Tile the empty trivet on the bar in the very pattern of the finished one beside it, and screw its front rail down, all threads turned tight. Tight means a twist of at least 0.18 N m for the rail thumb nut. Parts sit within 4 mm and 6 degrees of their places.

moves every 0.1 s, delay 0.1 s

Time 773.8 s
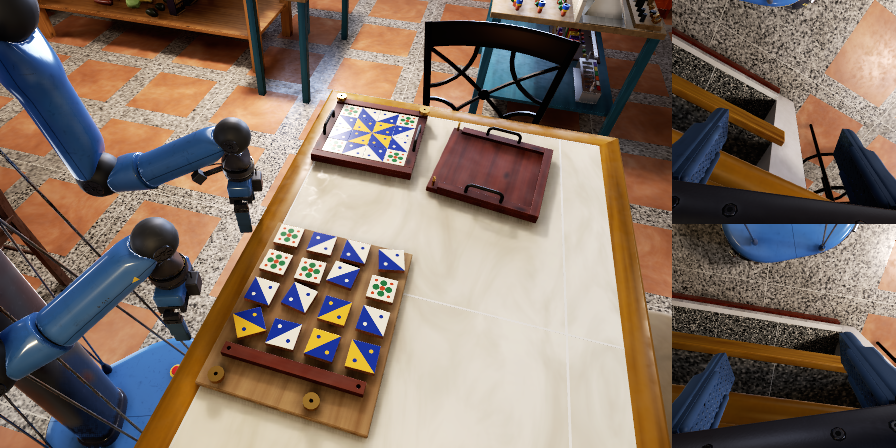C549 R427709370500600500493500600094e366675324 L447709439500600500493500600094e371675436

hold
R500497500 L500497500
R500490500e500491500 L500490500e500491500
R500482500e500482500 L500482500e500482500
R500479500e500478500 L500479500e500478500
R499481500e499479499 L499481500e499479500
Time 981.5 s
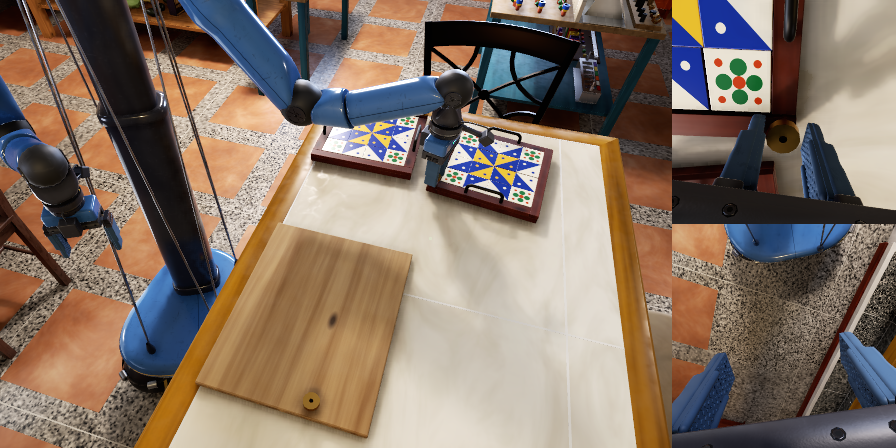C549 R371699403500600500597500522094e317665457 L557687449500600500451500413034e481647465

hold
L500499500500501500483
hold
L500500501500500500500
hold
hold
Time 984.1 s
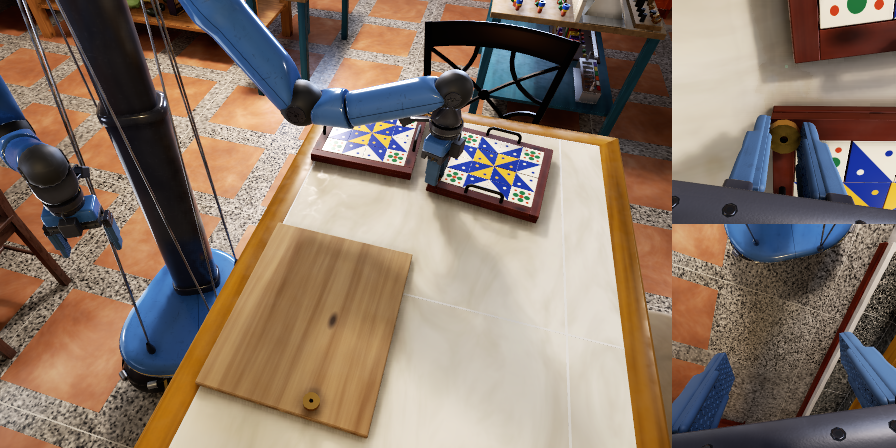C549 R371699403500600500597500522094e317665457 L557688449500600500571500570026e481647465

L500500500500554500500
L500500500500555500500
L500500499500555500500
L500500499500554500500
L500500499500554500500
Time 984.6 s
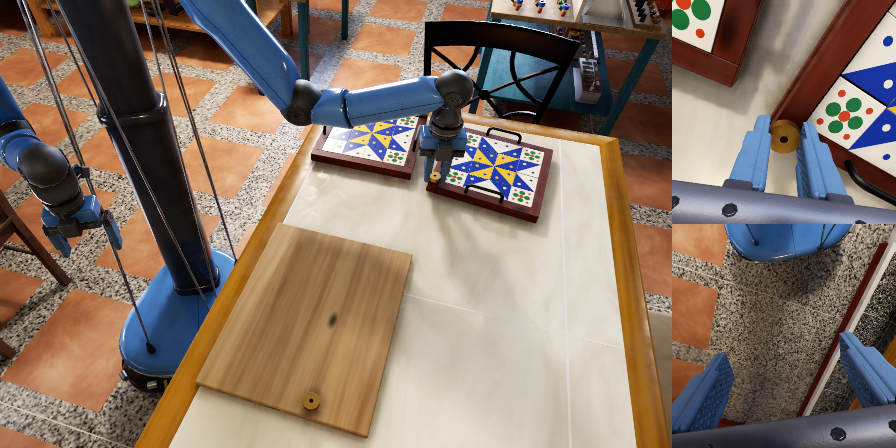C549 R371699403500600500597500522094e317665456 L557688449500600500597500476026e481647465

L500500500500555500500
L500500500500555500500
L500500500500554500500
L499500500500554500500
L499500500500542500500
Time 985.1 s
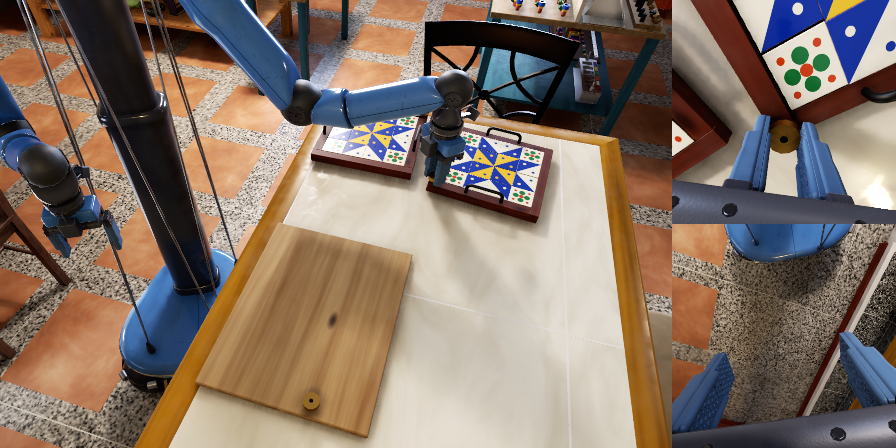C549 R371699403500600500597500522094e317665457 L557688449500600500529500404026e481647465

L499500500500520500500
hold
L499500500500501500500
hold
hold
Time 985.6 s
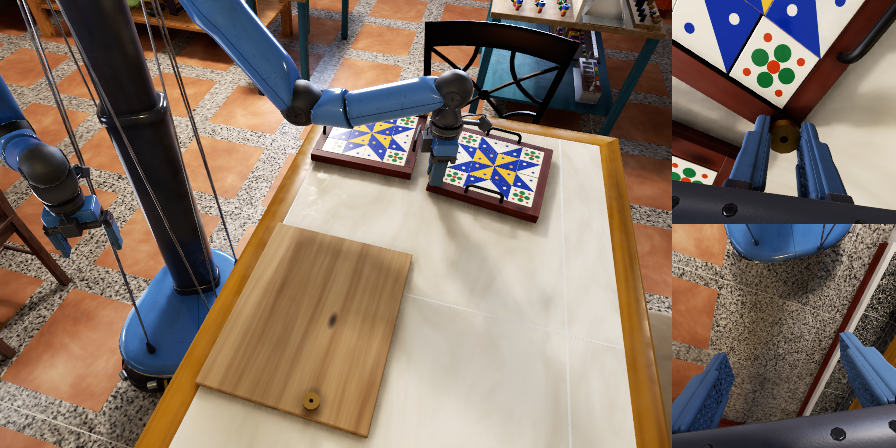C549 R371699403500600500597500522094e317665457 L557688449500600500501500400026e481648465

L499500500500500500510
L499500500500500500508
hold
hold
L500499500
hold
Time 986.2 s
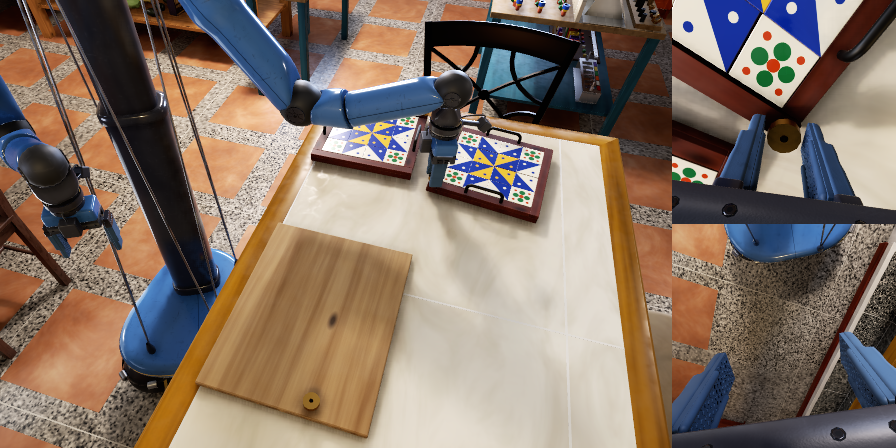C549 R371699403500600500597500522094e317665457 L557688449500600500501500400034e481648465

L501499500500487500500
L500500500500465500500
L500500500500450500500
L500500500500445500500
L500499500500444500500
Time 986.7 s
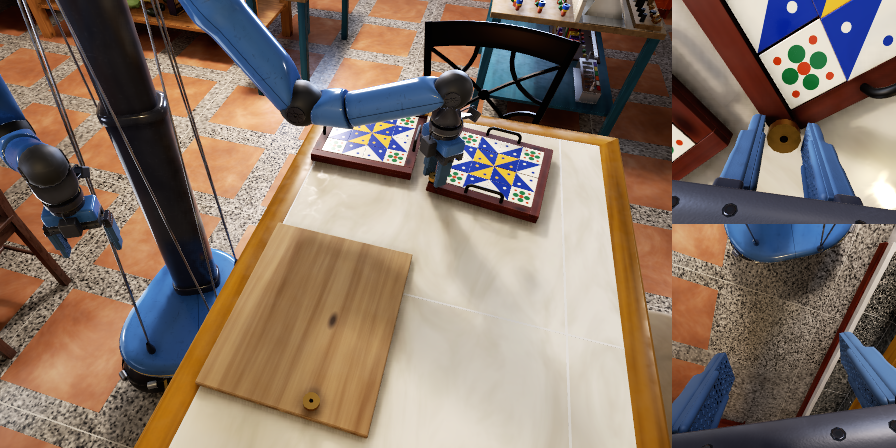C549 R371699403500600500597500522094e317665457 L557688449500600500562500422034e481648465

L500499500500445500500
L500500500500445500500
L500500500500445500500
L500500500500445500500
L500500500500444500500
